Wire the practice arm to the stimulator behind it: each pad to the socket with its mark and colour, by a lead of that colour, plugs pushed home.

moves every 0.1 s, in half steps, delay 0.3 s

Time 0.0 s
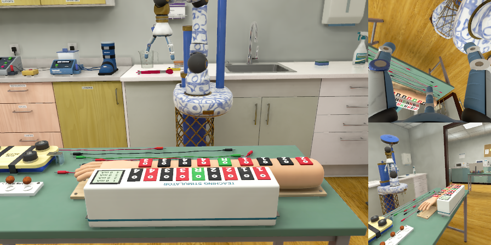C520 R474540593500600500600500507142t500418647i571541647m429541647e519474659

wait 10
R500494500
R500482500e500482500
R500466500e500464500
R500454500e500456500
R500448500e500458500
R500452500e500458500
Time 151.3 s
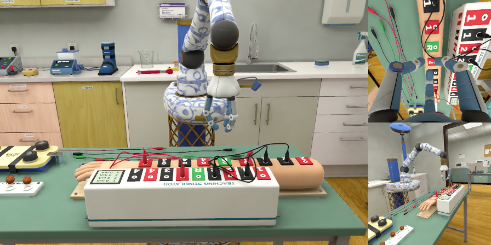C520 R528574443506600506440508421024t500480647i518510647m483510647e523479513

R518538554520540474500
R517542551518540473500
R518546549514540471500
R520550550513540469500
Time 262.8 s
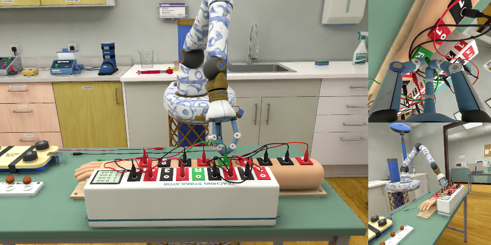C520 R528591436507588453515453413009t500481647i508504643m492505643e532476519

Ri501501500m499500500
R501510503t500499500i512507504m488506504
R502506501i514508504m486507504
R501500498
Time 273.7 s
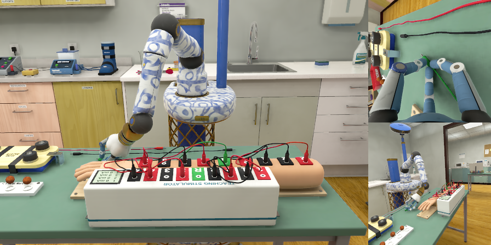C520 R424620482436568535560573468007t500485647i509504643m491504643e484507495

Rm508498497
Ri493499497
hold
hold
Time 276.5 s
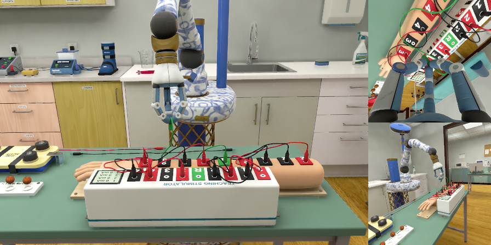C520 R492563427504593464512464407006t500485647i509503644m492503644e494470522

R544538443455508498500
R532552457466506498500
R516554478480502500500
R505550493
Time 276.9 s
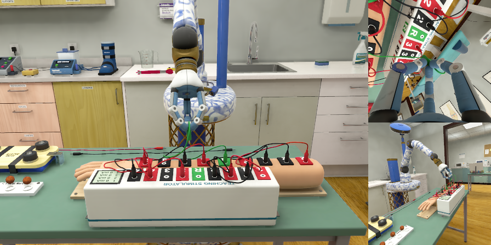C520 R504565411502575433502433425006t500485647i509503644m492503644e503473518

R500538500
R500524500
R502512501
hold
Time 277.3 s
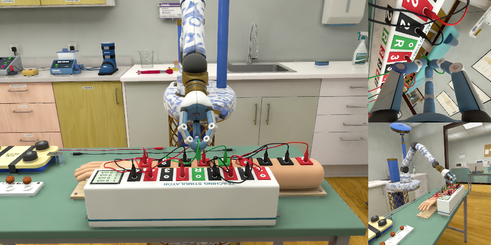C520 R507575406501566425501425434006t500485647i509503644m492503644e507478511

hold
hold
Rt500496500i488495492m512495492
hold
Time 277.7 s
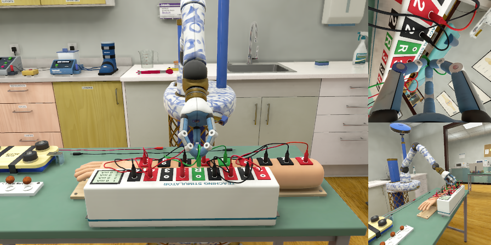C520 R507578406501566425501425434006t500485647i509503644m492503644e507479510

Ri488496493
Ri489499494m511499494
Ri489499495
hold
hold
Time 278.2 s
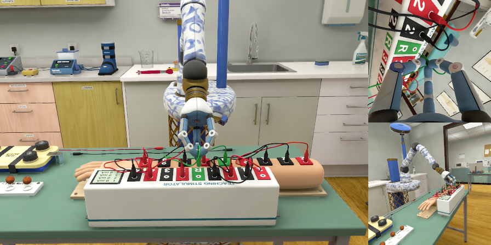C520 R507578406501566425501425434007t500481647i508501642m493500643e507479510

hold
hold
R504508506
R506516511
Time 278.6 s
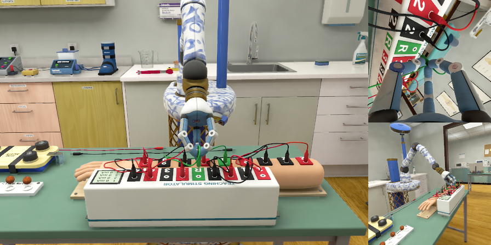C520 R507578406501566425501425434007t500481647i508501643m493500643e507479510

R502516505
R496512498
R494510493
R496508494
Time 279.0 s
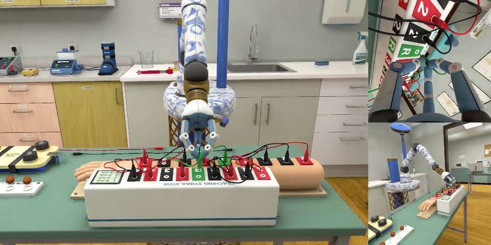C520 R508580407501566425501425434007t500481647i508501643m493500643e507480510

R499508497
R502508501
R502506501
hold
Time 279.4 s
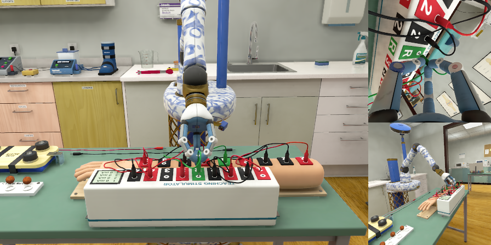C520 R507582406501566425501425434007t500481647i508501643m493500643e507481508

hold
R500504500512500498500
R501508498526500500500
R500510496539500501500
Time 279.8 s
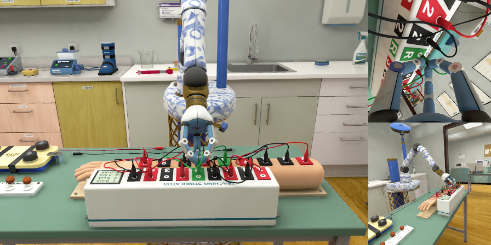C520 R508583406501566425501425434007t500481647i508501643m493501643e507482508

R502510496546500500500
R501512498539500500500
R500514500529500499500m512496493
R500512500515500500500
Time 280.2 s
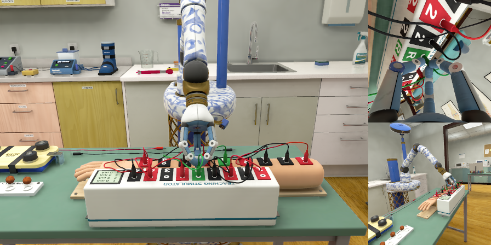C520 R508584406501584446501446416008t500481647i508502643m492503643e506484506

Ri489496494
hold
hold
R500508500t500499500i511508504m489507504
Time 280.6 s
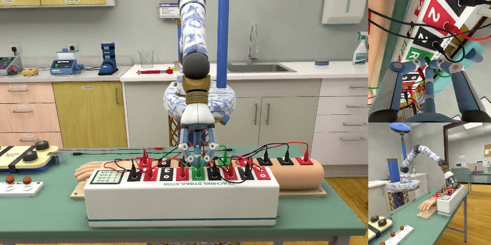C520 R508585406500589454501454411009t500481647i508503643m492504644e506486504

R500504500i513509504m487508504
Ri514510504m486509504
R501494498i507505502m494504501
R500492500m501500500
R500490500
R499482502i501500500
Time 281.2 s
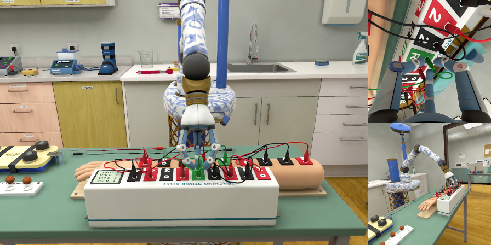C520 R508585407500589455501455411027t500480647i519511647m480511647e506486504

R499466506i500499500
R501448518504504500500i498499500m501499500
R504438532509510499500i497498500
R510450559518522499500
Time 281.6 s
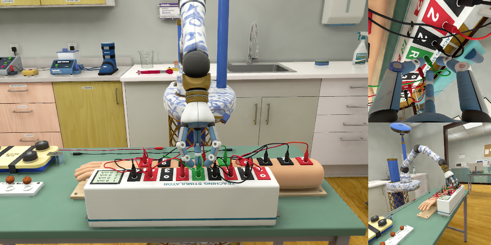C520 R508582407500589454501454411027t500480647i520512647m482511647e506484505

R515468582529534497500i498499499e525468533
R515486591535540493500e520478524
R513502591536542492500
R516512590537542490500
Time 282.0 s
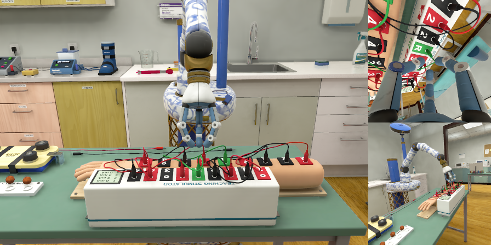C520 R509571417497593463490463408025t500480647i518510647m483510647e510476513

R516516590536542487500
R514522589533542484500
R512526588532544481500
R512530588531544479500
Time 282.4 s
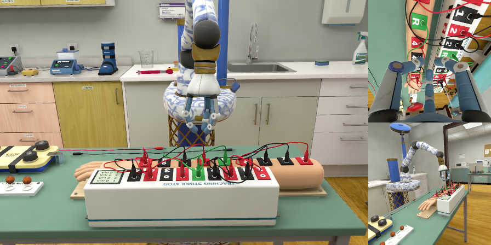C520 R512572437496599489459488409024t500480647i517510646m483510647e513474517

R512534588530542476500
R512538588527542472500
R514540589525542472500
R514542589523542471500
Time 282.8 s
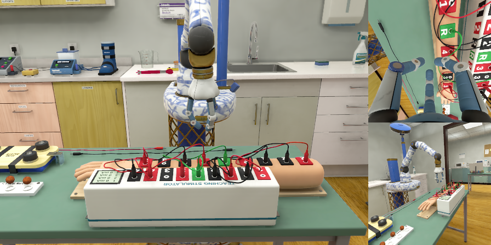C520 R515577456510599510433514427024t500480647i517510646m483510647e510472518

R513544586520542469500
R515550587517542466500
R516554590515544465500
R518558590512544466500
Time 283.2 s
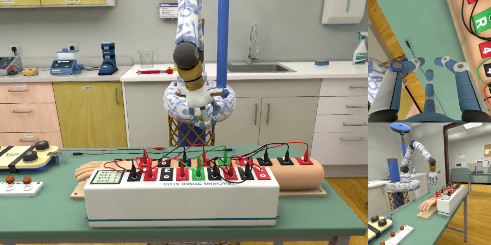C520 R519586475535592520420540455024t500480647i517510646m483510647e503471520

R521564587510540467500
R523568573506534472500
R524566556502526479500
R523558532501514487500
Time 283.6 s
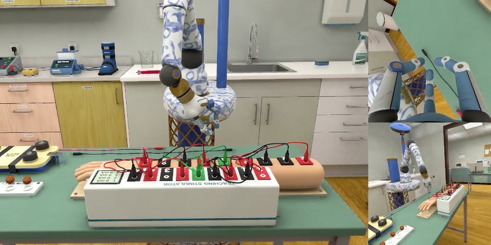C520 R524597494562577512424563485024t500480647i517510646m483510647e489476516

R520548513
R514534504
R508520501
hold
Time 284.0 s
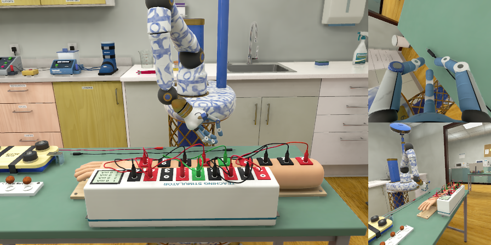C520 R530612503574568502432574498024t500480647i517510646m483510647e476489508

hold
R500500500
hold
R503500499
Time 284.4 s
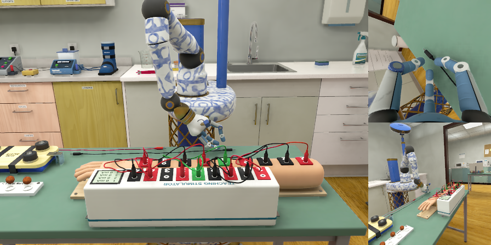C520 R531615503573568502432573498024t500480647i517510646m483510647e475492507

R512504498
R520508498
R523510497
R523510497
R516510498
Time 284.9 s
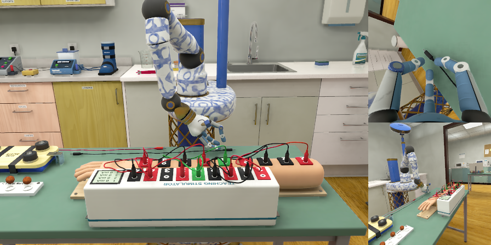C520 R533615503573568502432573498024t500480647i517510646m483510647e476493506

R505512498
R500512500
R500510500
R500508500
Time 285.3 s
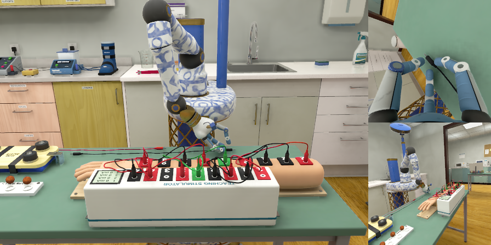C520 R537618503573568502432573498024t500480647i517510646m483510647e476496504

R500508500i501501501
Rm500503500
Ri501504502m500505501
Ri501505502m500506501
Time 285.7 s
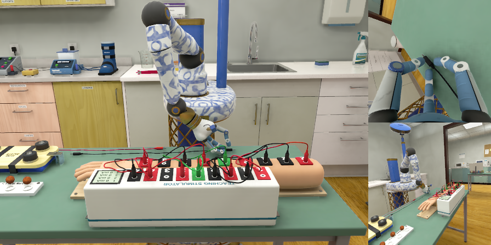C520 R537620503573568502432573498022t500480647i517507645m483507646e475498503

R502504501i502506502
Rt500505500i493499501m507499501
Ri487496494m513496494
Ri488496494
Ri492497495m508498495
Ri494499497
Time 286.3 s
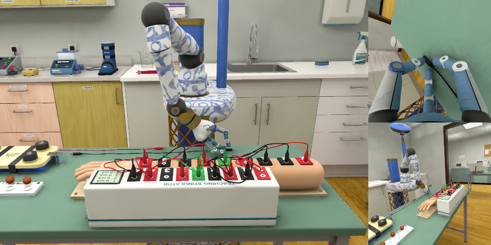C520 R537620503573568502432573498016t500482647i514505646m485505646e475498503

Ri493499497m507499498
Ri492499496m507499497
R500500500i492498496m508499497
hold
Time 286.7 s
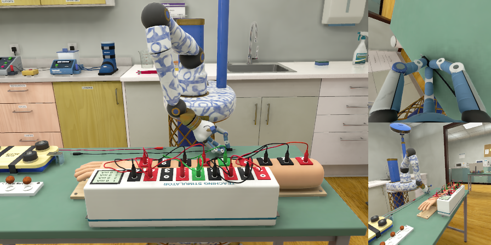C520 R537620503573568502432573498006t500485647i508503643m491503643e475498503

Ri491498496
hold
hold
hold
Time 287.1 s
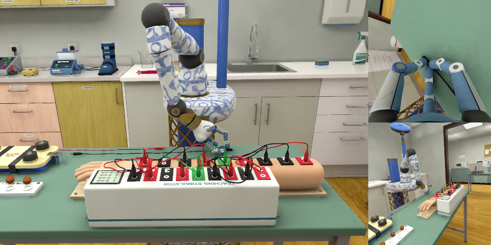C520 R537620503573568502432573498006t500485647i508502642m491503643e475498502

R500484500
R498466499500498500500
R494446493500494504500
R487432484501488509500
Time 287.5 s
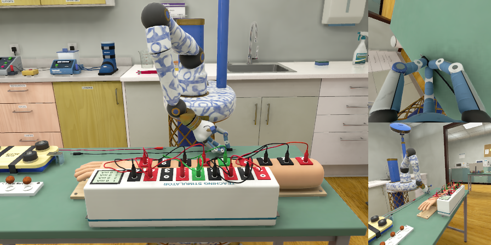C520 R537620503573568502432573498005t500485647i507502643m491503644e476497503

R473428467497476516500
R460430450495464526500
R455438443493458532500
R454448441491456531500
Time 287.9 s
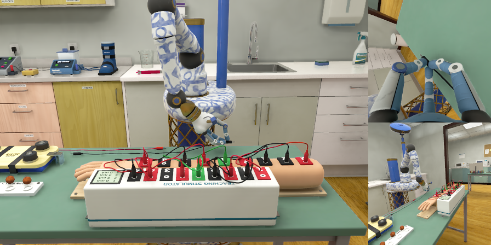C520 R535608500570571507429570493005t500485647i507502643m491503644e487481511

R452454440488456532500
R453456443485458530500
R455460443480458531500
R455462443478458530500
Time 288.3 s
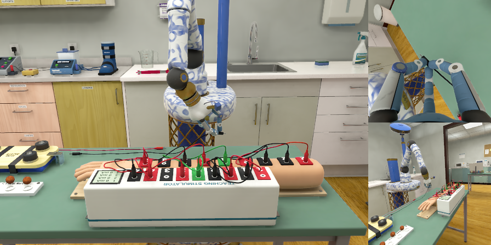C520 R524595489548586521422552466005t500485647i507502642m491503644e501472519

R456464444477460529500
R456466446475460528500
R456468446471462527500
R456470444467462525500
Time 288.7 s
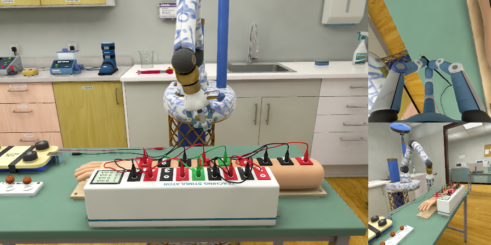C520 R512586476518597516429524433005t500485647i507502642m491503644e506468523

R458472445464464524500
R460474446462466523500
R459476448460468522500
R460480446456470520500
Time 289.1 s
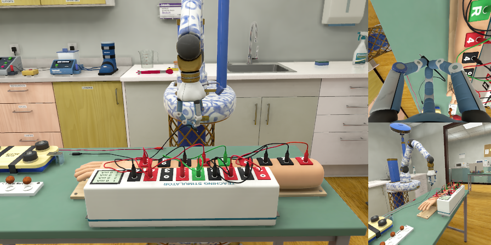C520 R503580465500600499446499416005t500485647i507502642m491503644e508465529

R464484447453474517500
R466486448452476514500
R468492449451480514500
R470500448451484514500
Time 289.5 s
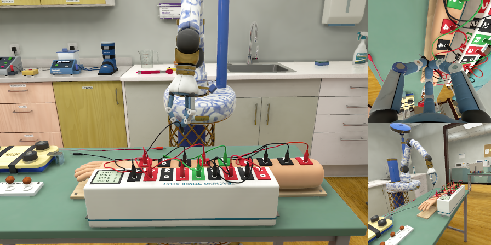C520 R494575453489594467469466411005t500485647i507502642m491503644e508463534

R478516456456488511500
R484532467462492508500
R490544483476496505500
R495548496
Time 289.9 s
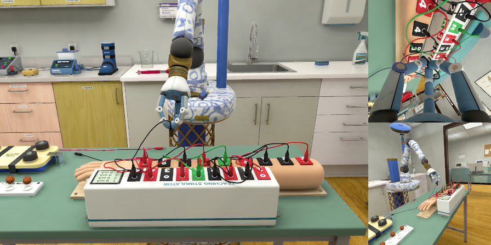C520 R488573440487576436485435426005t500485647i507502642m491503644e509465530

R497538501
R497524501
R499512502
R500504500
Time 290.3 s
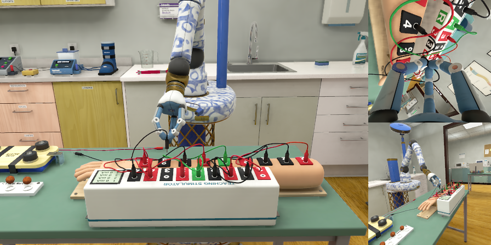C520 R486582437487566426489425435005t500485647i507502642m491503644e510471520

hold
hold
hold
hold
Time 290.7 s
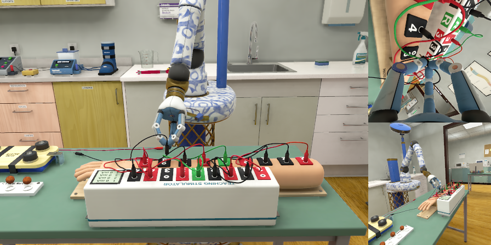C520 R486584437487566426489425435005t500485647i507502642m491503644e510472518

Rt500496500i488495492m512495492
Ri488496492
Rm512496493
Ri489499494m512499494
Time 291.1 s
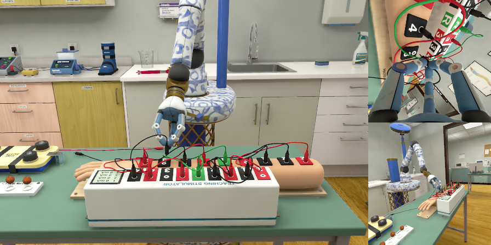C520 R486584437487566426489425435005t500485647i507502642m491503644e510472518

hold
hold
hold
hold
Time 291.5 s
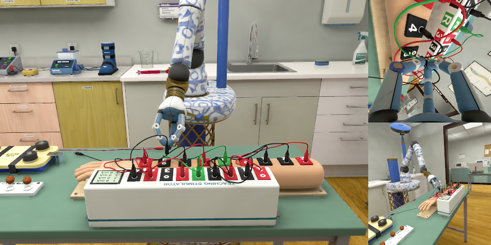C520 R486584437487566426489425435007t500481647i507500641m491501642e510472518

hold
R506502501
R510504502
R508512501
R502518501
R488512497
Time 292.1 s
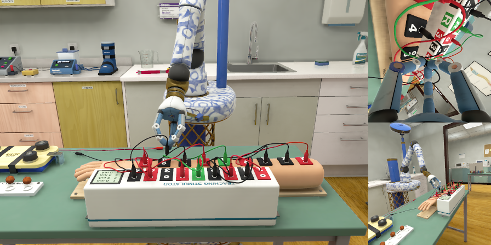C520 R487585437487566426489425435007t500481647i507500641m491501642e511472518

R477504497
R483500499
R494500499
hold
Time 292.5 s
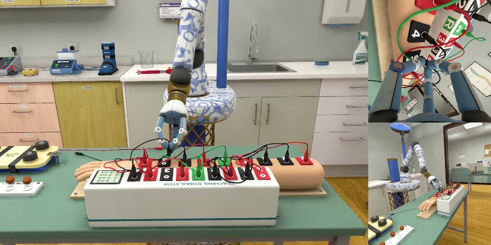C520 R486587437487566426489425435007t500481647i507500641m491501642e510474516

hold
R501498503
R503498503
R502500501
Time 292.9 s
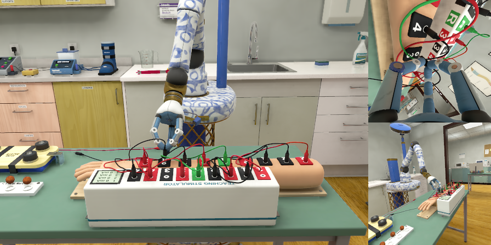C520 R485588436487566426489425435007t500481647i507500641m491501642e509474516

R499504497
R497506497
R495506496
R496508498
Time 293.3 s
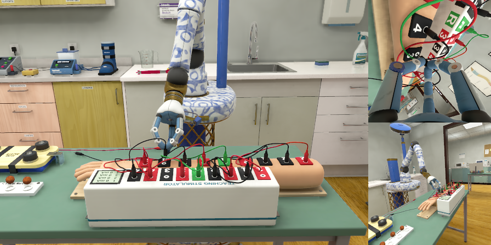C520 R485588437487566426489425435007t500481647i507500641m491501642e509474516

R497510501
R497506501
hold
hold
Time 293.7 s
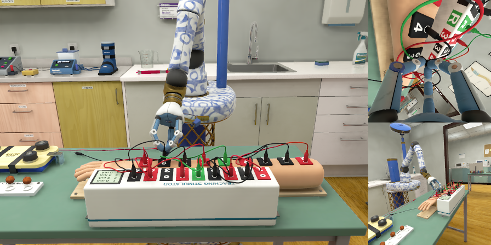C520 R484589436487566426489425435007t500481647i507500641m491501642e509476514

hold
R500506500512500497500
R501510498527500494500
R501510498538500492500
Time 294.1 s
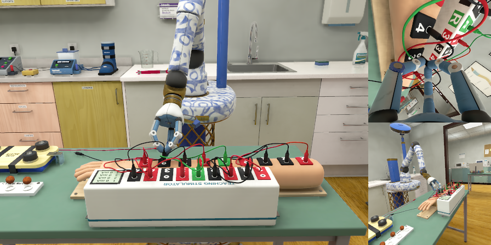C520 R484590436487566426489425435007t500481647i507500642m491501642e509476514

R501510498544498493500
R499510497539498495500
R499512497528500495500
hold
